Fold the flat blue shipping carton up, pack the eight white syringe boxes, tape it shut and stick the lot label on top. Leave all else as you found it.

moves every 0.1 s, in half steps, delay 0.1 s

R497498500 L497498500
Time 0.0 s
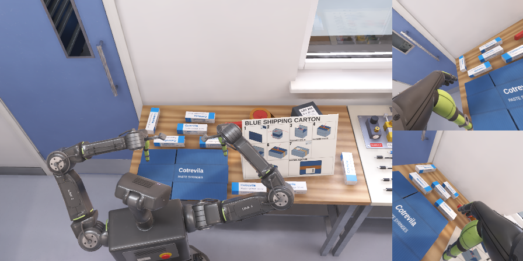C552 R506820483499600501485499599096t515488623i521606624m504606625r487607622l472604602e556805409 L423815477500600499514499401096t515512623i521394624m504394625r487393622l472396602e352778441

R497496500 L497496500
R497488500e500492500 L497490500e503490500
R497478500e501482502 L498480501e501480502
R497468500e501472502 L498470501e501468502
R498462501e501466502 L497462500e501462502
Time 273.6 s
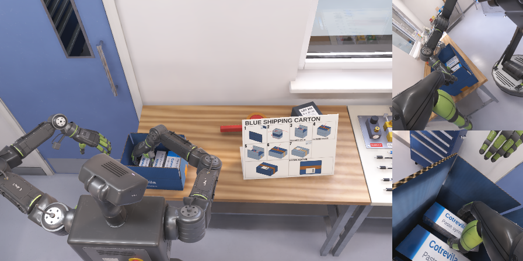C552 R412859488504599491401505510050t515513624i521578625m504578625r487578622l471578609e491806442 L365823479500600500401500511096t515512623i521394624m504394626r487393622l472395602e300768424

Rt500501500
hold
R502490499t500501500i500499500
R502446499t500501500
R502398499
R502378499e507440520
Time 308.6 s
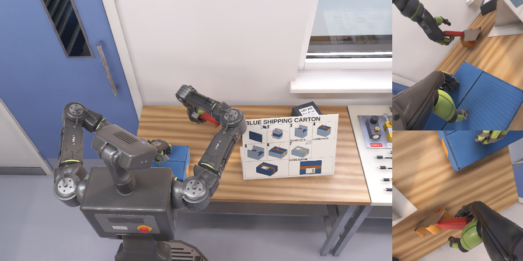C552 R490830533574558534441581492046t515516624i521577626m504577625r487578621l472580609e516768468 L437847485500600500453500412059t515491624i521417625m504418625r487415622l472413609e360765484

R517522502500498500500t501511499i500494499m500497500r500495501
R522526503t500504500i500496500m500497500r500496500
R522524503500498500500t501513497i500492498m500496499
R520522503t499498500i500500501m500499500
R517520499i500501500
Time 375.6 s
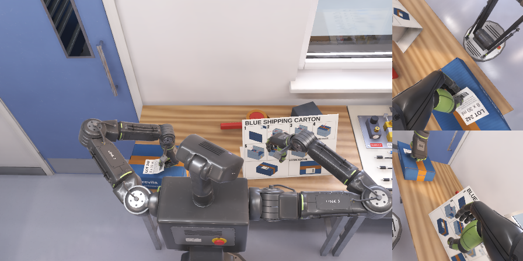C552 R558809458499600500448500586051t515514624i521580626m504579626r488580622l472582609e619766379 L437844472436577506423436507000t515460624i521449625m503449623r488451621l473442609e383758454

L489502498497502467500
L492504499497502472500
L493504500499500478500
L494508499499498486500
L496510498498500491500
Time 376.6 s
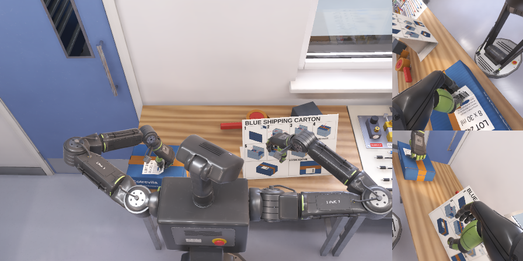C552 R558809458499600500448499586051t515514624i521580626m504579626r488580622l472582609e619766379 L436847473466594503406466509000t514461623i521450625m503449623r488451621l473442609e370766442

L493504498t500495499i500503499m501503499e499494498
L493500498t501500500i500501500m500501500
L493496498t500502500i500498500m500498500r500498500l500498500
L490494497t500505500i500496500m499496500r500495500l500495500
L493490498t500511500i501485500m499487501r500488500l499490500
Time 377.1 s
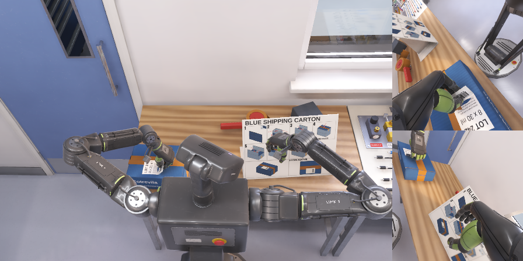C552 R558809458499600500448500586051t515514624i521580626m504579626r488580622l472582609e619767379 L435847473466594503406466509000t515462624i521449625m504448624r488451621l473442609e370766442

L496488498t500522501i501469500m500478501r500478501l500483500
L498490497t500517500i499475498m500479499r500482501
L499494498t500510500i499487498m501478499r500489500l500489500
L499498498i498495499m502482499r499492500
L497498500i499499501m502488501
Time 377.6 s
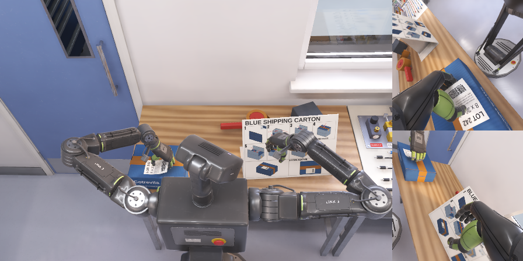C552 R558809458500600500448500586051t515514624i521580626m504579626r488580622l472582609e619767379 L434845473466594503406466509045t514482624i521420624m503425623r488428622l473423610e369765441

L496496498m500503502
Li499501501m499508502
L506496498m499509501
L516496498i500502500
L520496497i500502500
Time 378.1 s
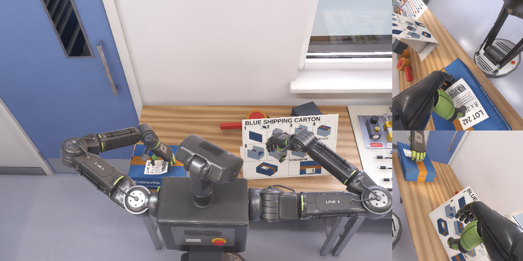C552 R558809458499600500448500586051t515514624i521580626m504579626r488580622l472582609e619767379 L434845472466594503406466509047t514483624i520420625m504421625r487423622l472421610e369765441

L524494495i500501500
L524492495500500497500
L522490496501500494500i501500500
L515486496500500490500
L508482497499500486500
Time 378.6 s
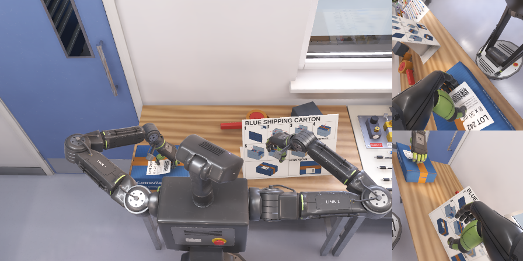C552 R558809458499600500448500586051t515514624i521580626m504579626r488580622l472582609e619766379 L440843472468595503406467509045t514483624i521423625m504423625r487423622l472421610e371764444

hold
L499496498499500496500
hold
hold
hold
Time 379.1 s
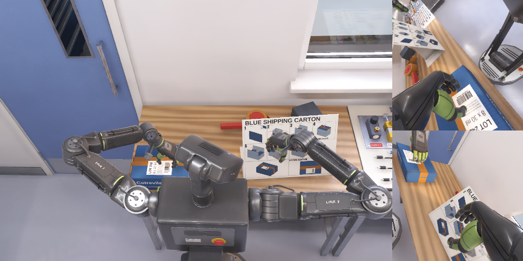C552 R558809458500600500448500586051t515514624i521580626m504579626r488580622l472582609e619767379 L442841472474597502404474509045t514483624i521423625m504423625r487423622l472421610e370765442

hold
L499498496
hold
hold
hold
L478504481500496493500t501503500i500498500m500497500r500497500l500497500
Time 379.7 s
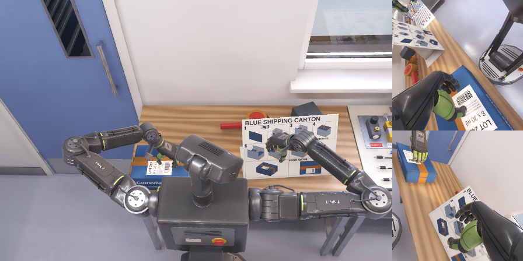C552 R558809458499600500448500586051t515514624i521580626m504579626r488580622l472582609e619766379 L442841472474597502404474509045t514483624i521423625m504423625r487423622l472421610e370765442

L459512466499492486500
L464520469499492486500
L477524483t500501500e482508473
L478518494
L468510501500500500500
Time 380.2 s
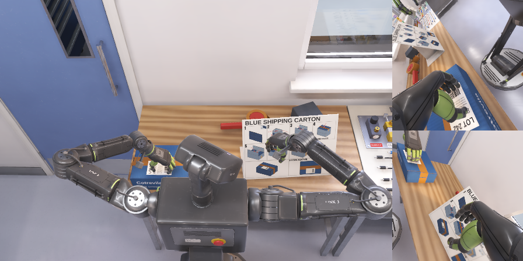C552 R558809458500600500448499586051t515514624i521580626m504579626r488580622l472582609e619766379 L435846466482598501402482504050t515486624i521421625m504421625r487420622l472418610e362769431

L457506503
L446506501
L440506500
L437506500i499503501
L438506502
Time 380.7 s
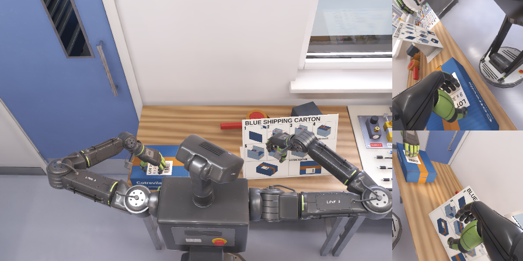C552 R558809458499600500448499586051t515514624i521580626m504579626r488580622l472582609e619766379 L423846467484599501401484504051t515486624i521419625m504421625r487420622l472418610e358772422

L444506505
L459506516i500505500
L476506528i500506500
L492506536
L506506538i500503500
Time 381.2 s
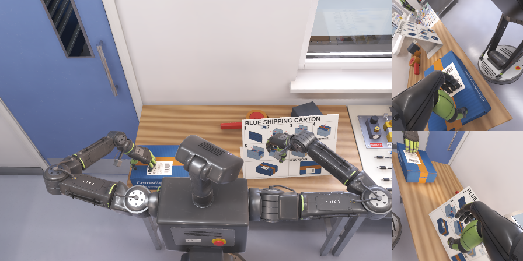C552 R558809458499600500448499586051t515514624i521580626m504579626r488580622l472582609e619766379 L414846471484599501401484504049t515486624i521422626m504421625r487420622l472418610e356773418

L527504522
L545504506i500497500e517488535
Re500502500 L554502499i500494500
L555502496i500491501
L556502495i500491501
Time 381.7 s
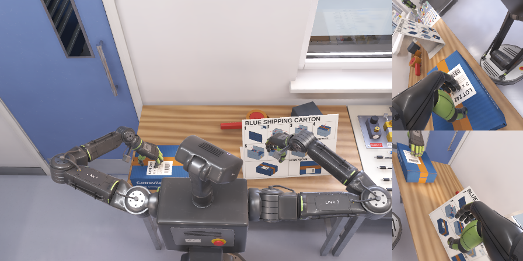C552 R558809458500600500448500586051t515514624i521580626m504579626r488580622l472582609e619767379 L423846475483599501402483504047t515486624i521426625m504422625r487420622l472418610e360770427

L555502493i500491501m500497501
L551496494i500490501
L542486496
L525464496i500493500
L509440498i500501500m500501500
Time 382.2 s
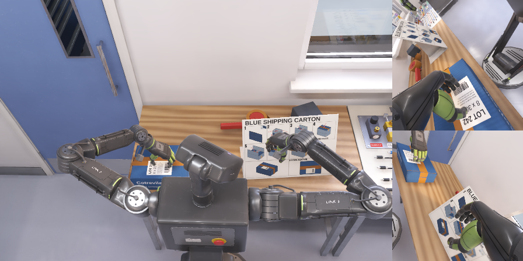C552 R558809458500600500448500586051t515514624i521580626m504579626r488580622l472582609e619766379 L436844474482598501402482505053t515486624i521417626m504419626r487420622l472418610e365768436

L496428498i500504500
L486426498500498497500i500505500
L458434501499492496500
L429446506501486494500
L412458507501484492500
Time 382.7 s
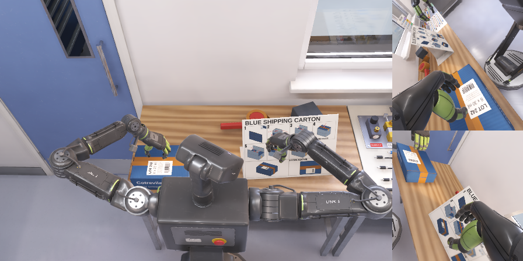C552 R558809458499600500448499586051t515514624i521580626m504579626r488580622l472582609e619766379 L430826475485599501401485500050t515486624i521420626m504420626r487420622l472418610e361765429

L405464507501482492500
L405466507500482493500
L408466507500484493500
L407466510501484492500
L407466510501482492500
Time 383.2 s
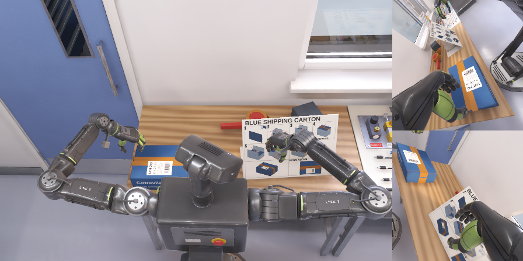C552 R558809458499600500448500586051t515514624i521580626m504579626r488580622l472582609e619766379 L405817477493600500401493484050t515486624i521421626m504420626r487420622l472418610e354771411

L406466509501482492500
L414470505500484493500
L447480503499490496500
hold
hold
